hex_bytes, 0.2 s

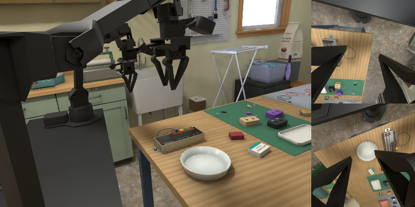R 26 117 480, 2 100 -1, -33 2 95, 47. L -109 190 754, 3 100 2, -25 -1 97, 66. Camera 382, -2 33 94, 100 7 0

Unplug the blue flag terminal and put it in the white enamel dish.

7029D39017FC8007B85D080B819806800800800000
